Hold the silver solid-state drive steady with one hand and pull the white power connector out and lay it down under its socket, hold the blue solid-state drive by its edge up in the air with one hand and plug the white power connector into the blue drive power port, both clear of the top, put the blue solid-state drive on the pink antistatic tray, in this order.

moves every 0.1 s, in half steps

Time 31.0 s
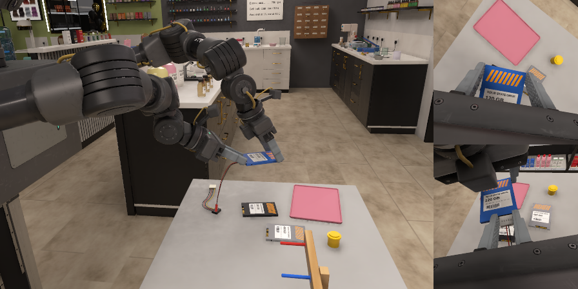C520 R517585456583551521524500403023e458520385 L538586464546588511524500403069e475511506

R516502502
R516500502500502496500
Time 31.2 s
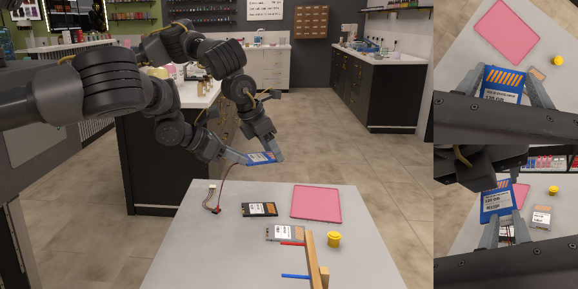C520 R517585456583551521524500403023e458520384 L539586465546588511524500403069e475512506

hold
hold
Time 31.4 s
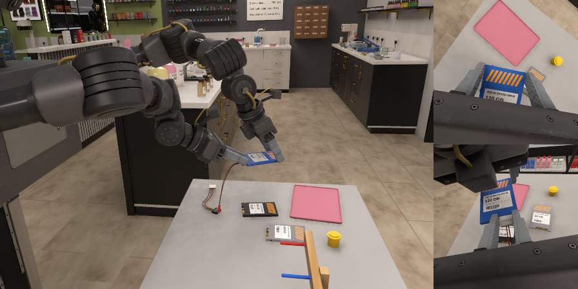C520 R517585456584551521524500403023e458521385 L539586465546588511524500403069e475512506

R511498500501500497500
R509498501
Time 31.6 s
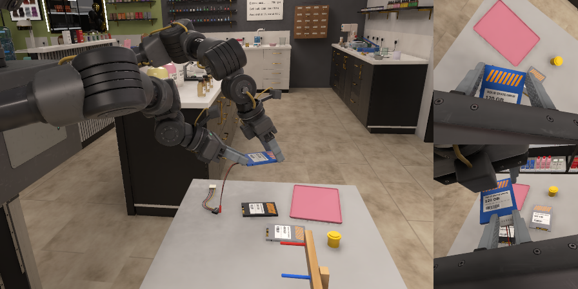C520 R517585456584551521524500403023e458521385 L539586465546588511524500403069e475512506

R504496498502500499500
R499494498500502500500
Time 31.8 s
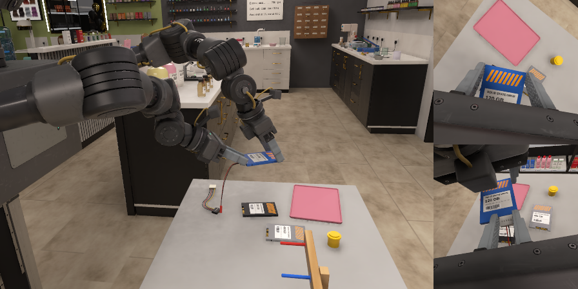C520 R517585456583551521524500403023e458520385 L539586464546588511524500403069e475511506

R495494498501500502500
R490494498499500503500
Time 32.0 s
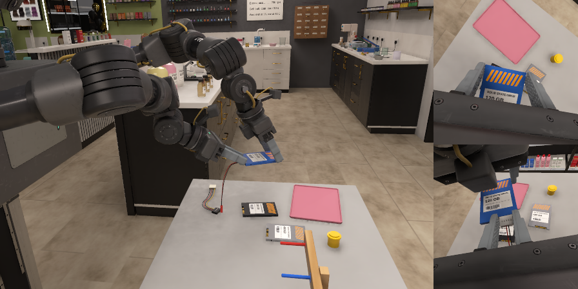C520 R516584456583552520524500403023e458520385 L538586464545589511523500403069e475511506

R493496499
R494496501
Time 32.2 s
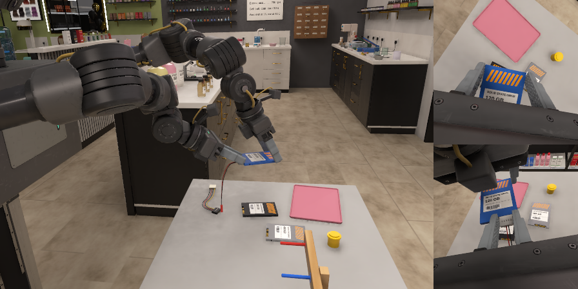C520 R515584455582553520524500403023e458519385 L537586464544589510523500403069e475511506

hold
hold
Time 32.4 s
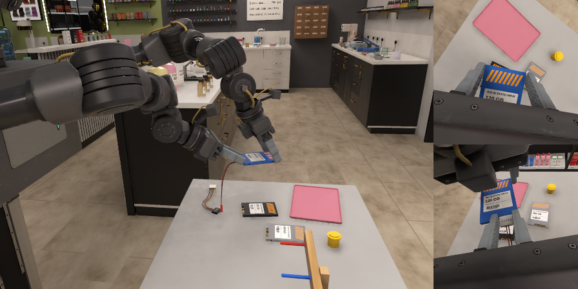C520 R515584455583553520523500403023e458519385 L537586464543590510523500403069e475511506

hold
R497498499500500500529
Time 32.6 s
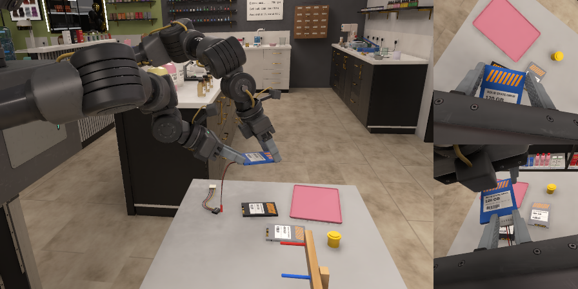C520 R515584455583553520523500403023e458519385 L537586464543590510523500403069e475511506

hold
hold
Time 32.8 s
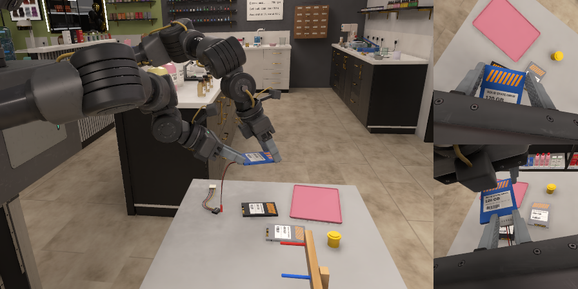C520 R515584455583553520523500403030e458519385 L537586464544589510523500403069e475511506

hold
hold
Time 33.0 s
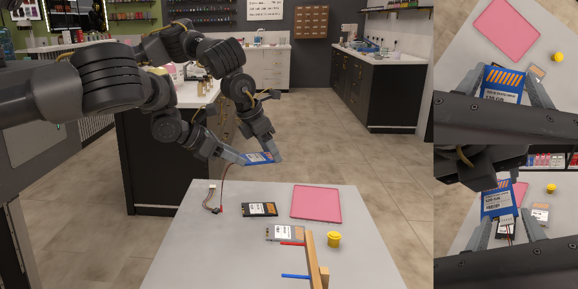C520 R515584455583553520523500403052e458519385 L537586464544589510523500403069e475511506

hold
R497498499
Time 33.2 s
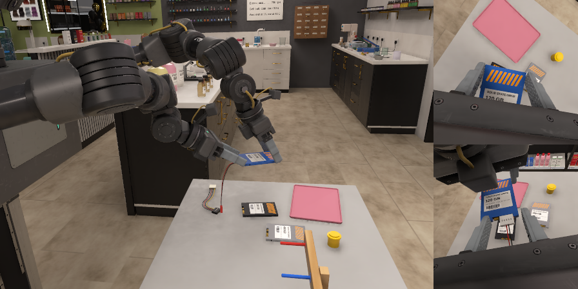C520 R515584455582553520524500403052e458519385 L537586464544589510523500403069e475511506

R494496496
R483492490 L501498502500502500500
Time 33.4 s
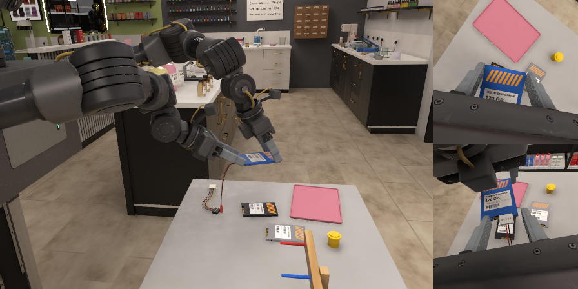C520 R514583455582553520523500403052e457519384 L537586464544589510523500403069e475511506

R466484482 L503498503499504498500e498490505
R451476473 L514498512500510496500
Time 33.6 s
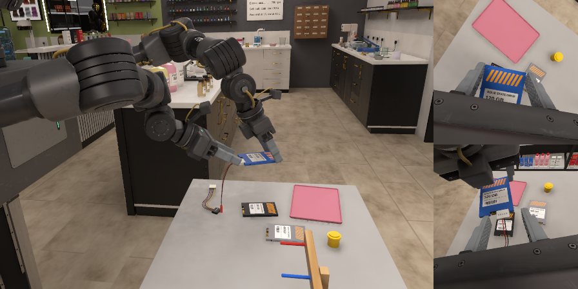C520 R510581453583553520524500403052e457517383 L538586464545589509521500402069e475511507

R441472469 L528496521500518489500
R441472469e484450494 L541494530498526486500
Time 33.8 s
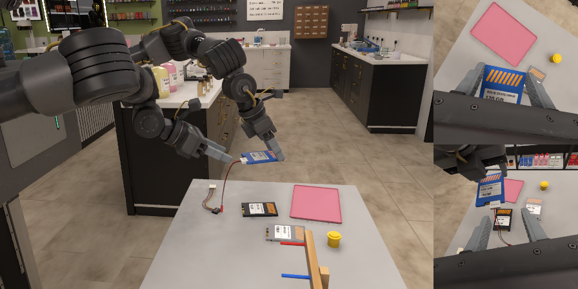C520 R504579449583553520524500403052e456514382 L541585466549587506513499401069e475510510

R446474471e477436503 L550494535499532483500
R458480477e477438508 L553492538499534483500
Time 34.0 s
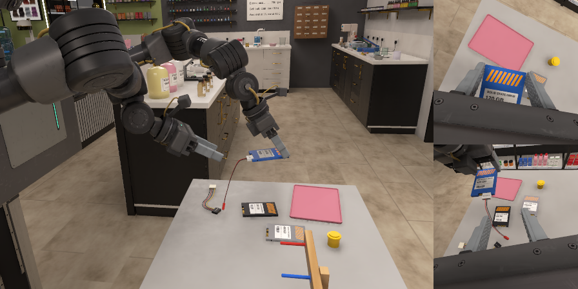C520 R499576446583553520524500403052e454508382 L547585470554584500502499400069e475511516

R474488485e481454512 L553492538498534481500
R488496492e489472509 L556500535498534481500
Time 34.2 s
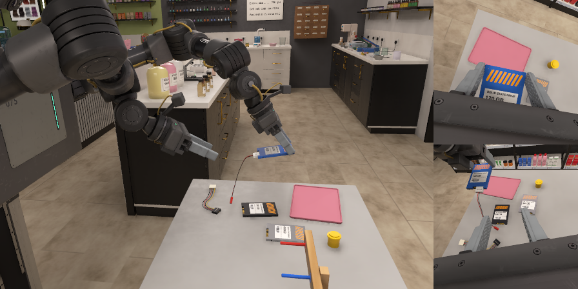C520 R497575445583553520524500403052e452503383 L552584474559580493490499401069e475511523

L561516531499532483500
L565534520498526486500
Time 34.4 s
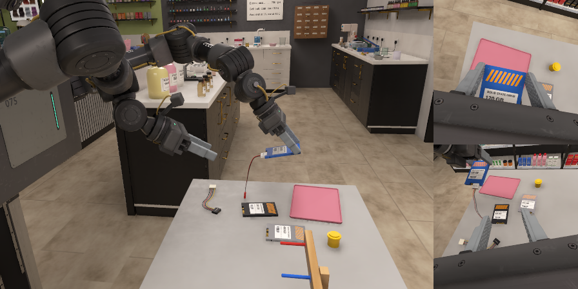C520 R496575445583553520524500403052e451501383 L558586477562577486479499402069e475514529

L564556507498518490500
L559570496499510494500
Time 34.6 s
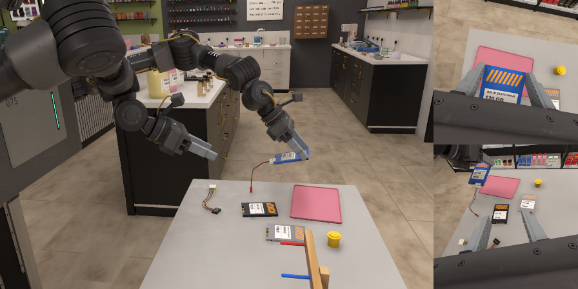C520 R496575445582553520523500403052e451501383 L565593478564575482474499404069e476520530

L552576489
L548578486
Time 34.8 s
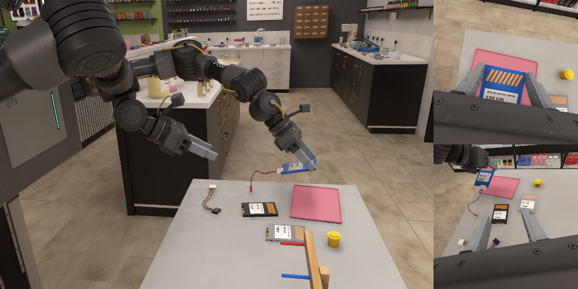C520 R496575445582553520523500403052e451501383 L570600476564575482473500404069e478527526

L546578485
L544574486
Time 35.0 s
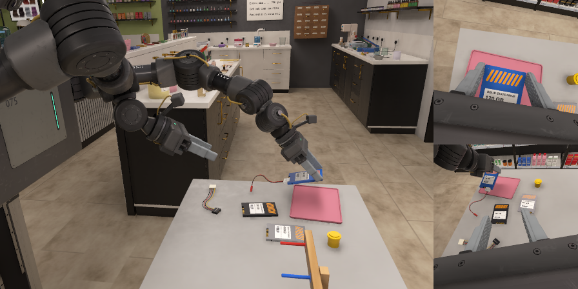C520 R496575445582553520523500403052e451501383 L575608475564575482473500404069e480534520

L542566486
L534550488
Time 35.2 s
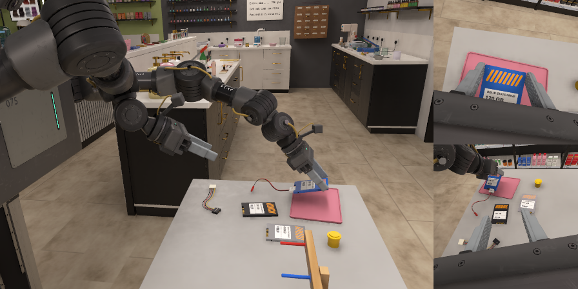C520 R497575445582553520523500403052e451501384 L579615474564575482473500404069e480542513

L522530491
L512514493
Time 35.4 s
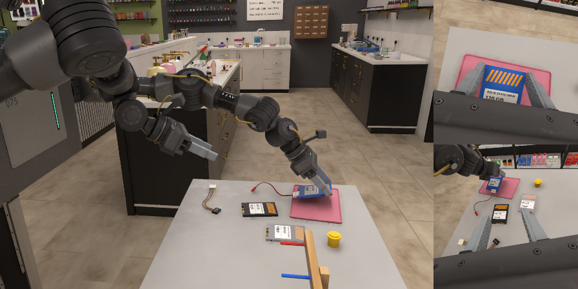C520 R497575445582553520523500403052e451501384 L581617473564575482473500404069e480547507

R498498501
L500502500
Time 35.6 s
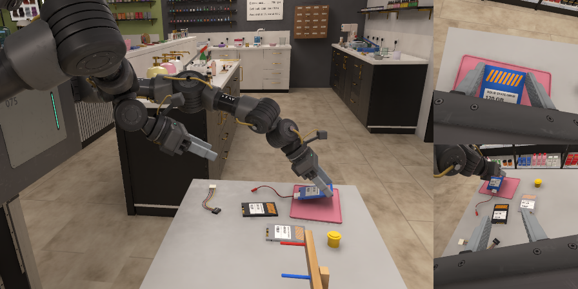C520 R496575445582553520523500403052e451501383 L582617473564575482473500404069e480548505

hold
hold
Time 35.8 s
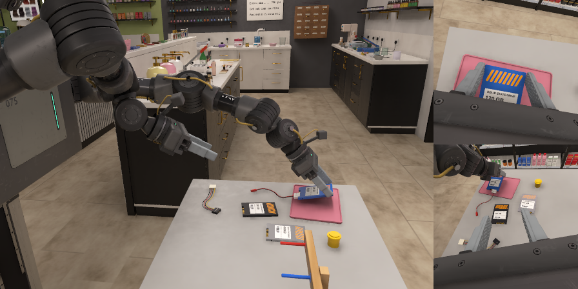C520 R496575445582553520523500403052e451501383 L582618473564575482473500404069e480548505

hold
hold
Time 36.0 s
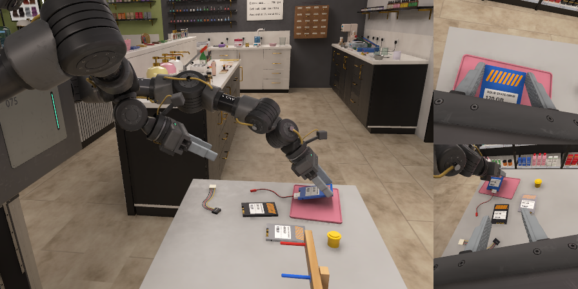C520 R496575445582553520524500403052e451501383 L582618473564575482473500404069e480548505

hold
hold
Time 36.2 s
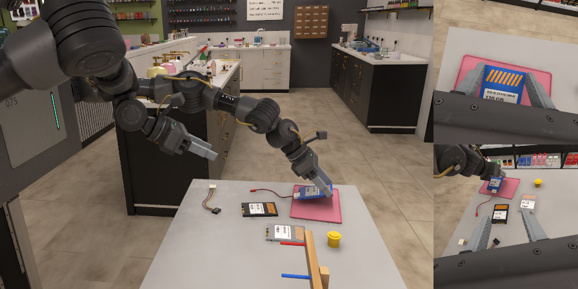C520 R496575445582553520524500403052e451501383 L582618473564575482473500404069e480548505

hold
hold
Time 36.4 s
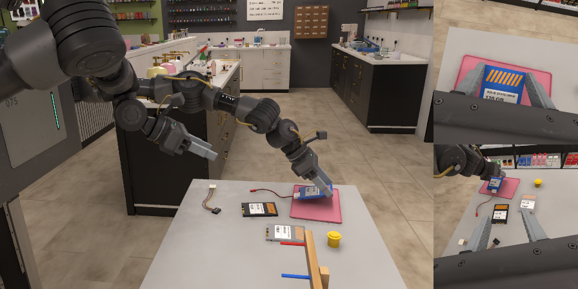C520 R496575445582553520524500403052e451501383 L582618473564575482473500404069e480548505

hold
hold
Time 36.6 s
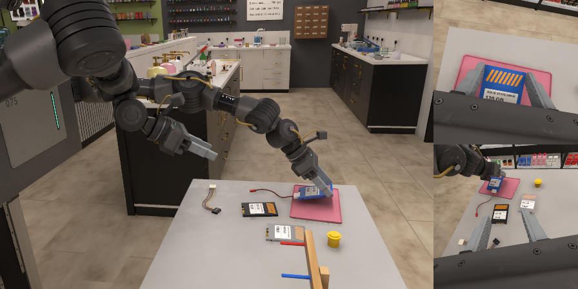C520 R496575445582553520523500403052e451501383 L582618473564575482473500404069e480548505

hold
hold
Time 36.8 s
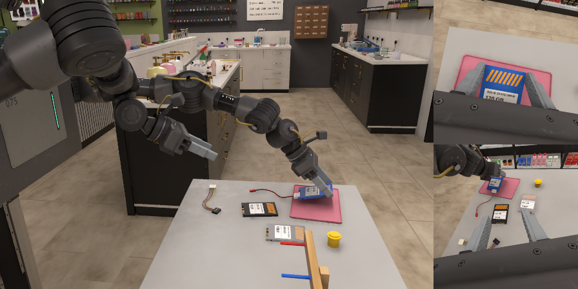C520 R496575445582553520523500403052e451501383 L582618473564575482473500404069e480548505

hold
hold
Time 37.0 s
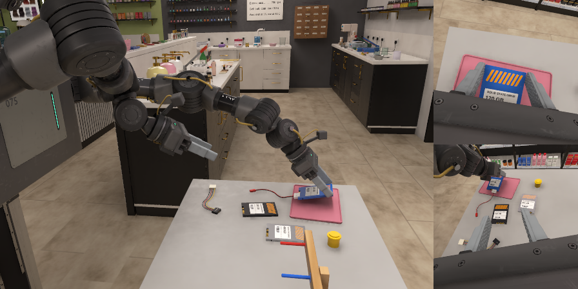C520 R496575445582553520523500403052e451501383 L582618473564575482473500404069e480548505

L499500498
L502502499
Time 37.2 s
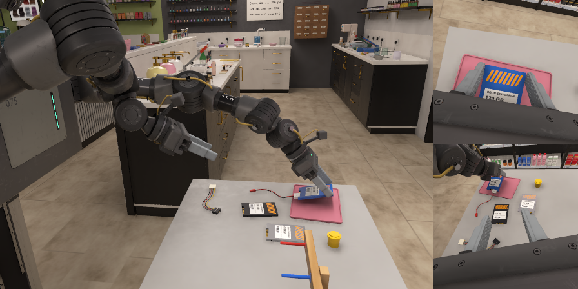C520 R496575445582553520524500403052e451501383 L582618473564575482473500404069e480548505

L502506499
L502508499
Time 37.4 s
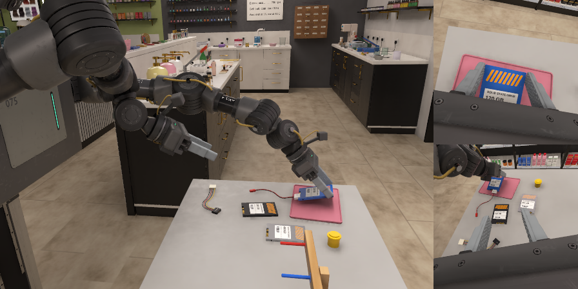C520 R496575445582553520524500403052e451501383 L582619473564575482473500404069e479549504

L504506498
L504506498
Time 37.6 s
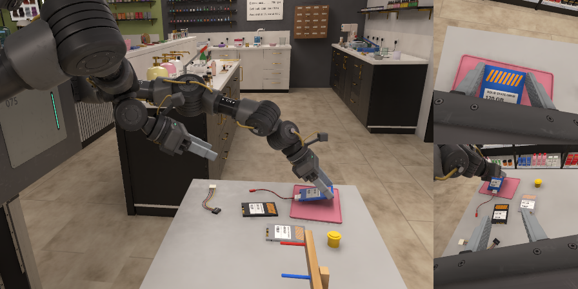C520 R496575445582553520524500403052e451501383 L582619473564575482473500404069e479550503

L504508498
L503510501
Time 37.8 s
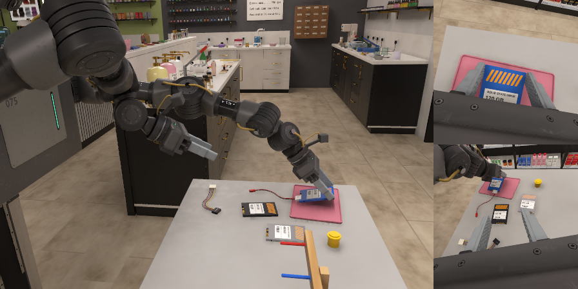C520 R496575445582553520523500403052e451501383 L583620473564575482473500404069e479552501

L504512498
L504512498
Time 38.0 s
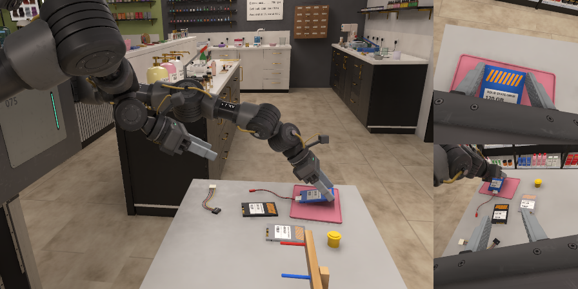C520 R496575445583553520523500403052e451501383 L583621473564575482473500404069e478554499

L504514498
L504514498
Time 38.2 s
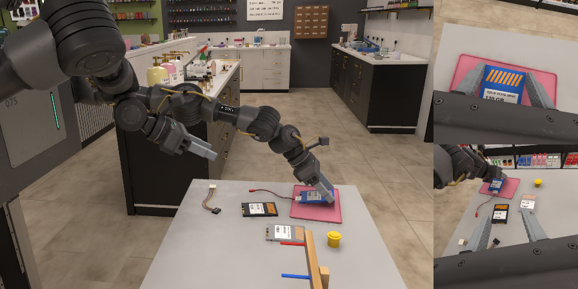C520 R496575445582553520523500403052e451501383 L583622473564575482473500404069e478556497

L504512498
L502512499
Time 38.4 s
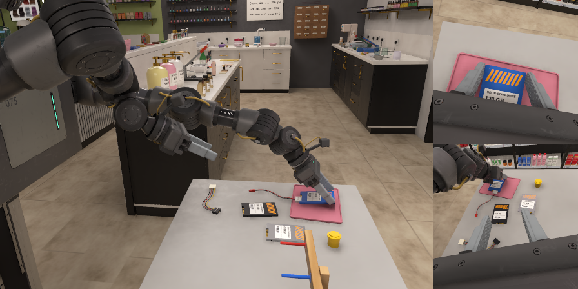C520 R496575445582553520524500403052e451501384 L583624473564575482473500404069e477559494

L503512501
L503512501
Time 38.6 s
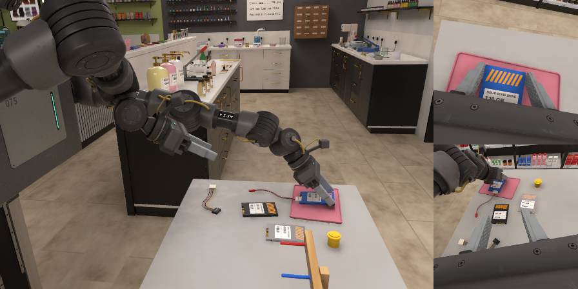C520 R496575445582553520524500403052e451501383 L583625473564575482473500404069e476560493

L502512499
L504510498
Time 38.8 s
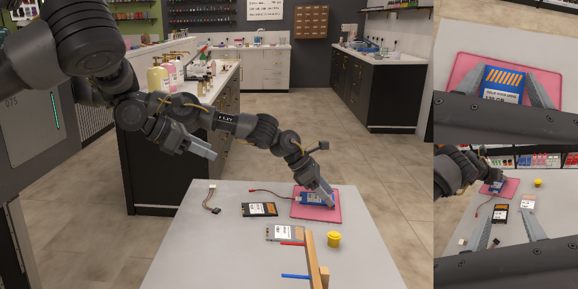C520 R496575445582553520524500403052e451501383 L584626473564575482473500404069e476562493

hold
hold
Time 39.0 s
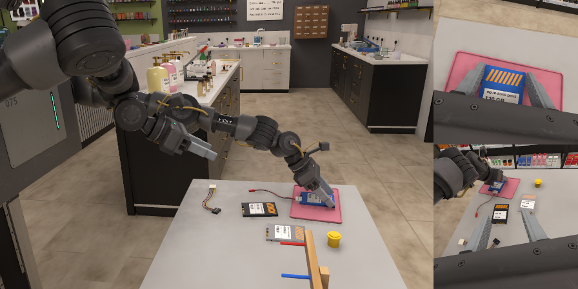C520 R496575445582553520524500403052e451501383 L584626473564575482473500404069e476563493

hold
L502502499500500500517
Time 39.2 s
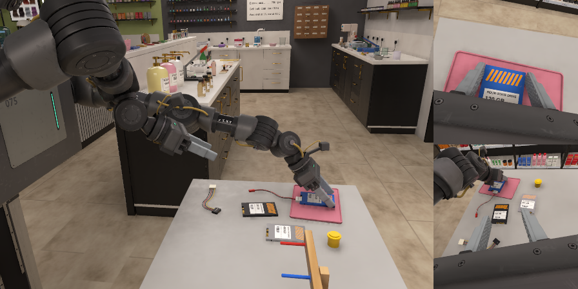C520 R496575445582553520524500403052e451501383 L584626473564575482473500404069e476563493

hold
hold
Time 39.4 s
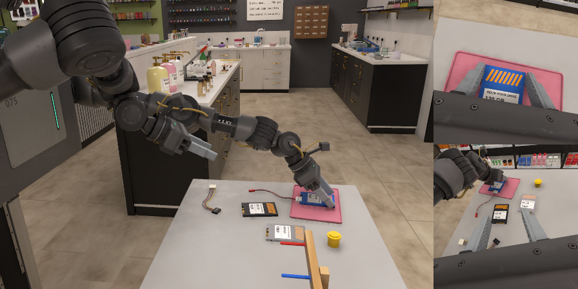C520 R496575445582553520524500403052e451501383 L584626473563575482473500404069e476563493

hold
hold
hold
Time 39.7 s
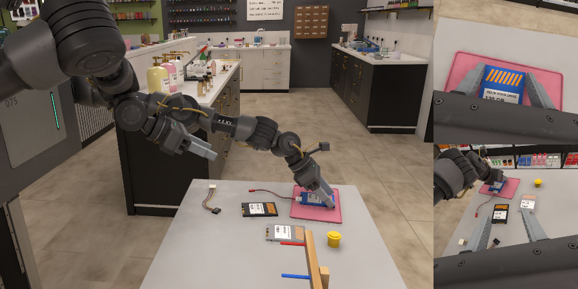C520 R496575445582553520524500403052e451501383 L584626472563575482473500404074e476563493

hold
hold
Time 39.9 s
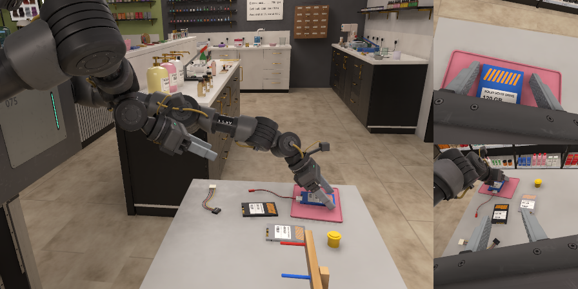C520 R496575445582553520524500403052e451501383 L584626472564575482473500404086e476563493

hold
L501494502499500498500
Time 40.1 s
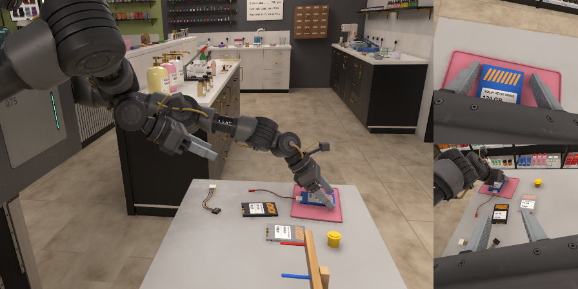C520 R496575445582553520524500403052e451501383 L584626472564575482473500404086e476563493

L497488503e504482500
L493486505e509470511
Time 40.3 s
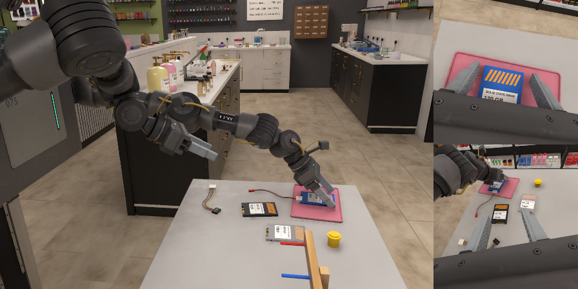C520 R496575445582553520524500403052e451501383 L584625473565574482473500404086e476562493

L490482502e511466526
L489476500501500502500e514466542
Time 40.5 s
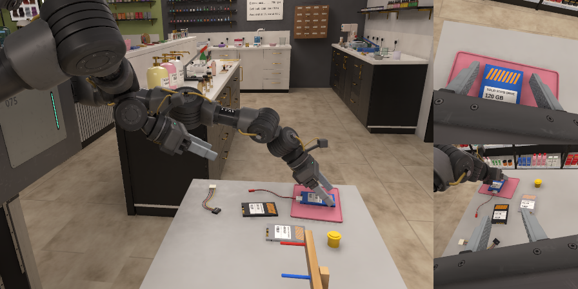C520 R496575445582553520524500403052e451501383 L583623473565574482473500404086e477559496

L488474498e513470555
L489472500e512476558
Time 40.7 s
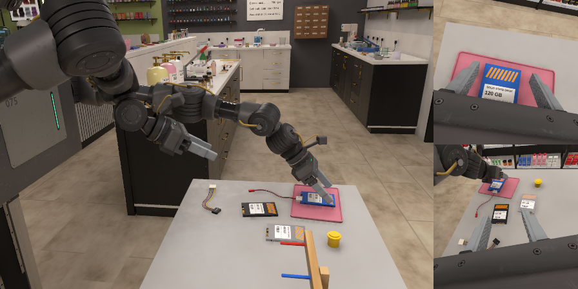C520 R496575445582553520524500403052e451501383 L582621473564575482473500404086e478555501

L490472502
L486466504
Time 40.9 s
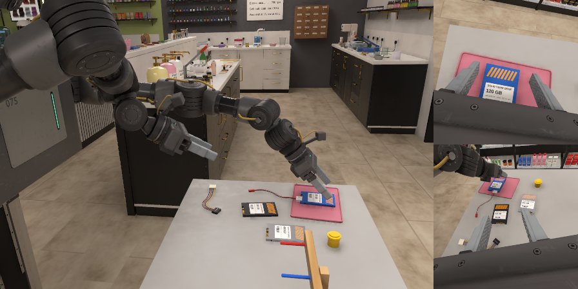C520 R496575445582553520524500403052e451501383 L581618473564575482473500404086e479553507

L475442507
L465420510
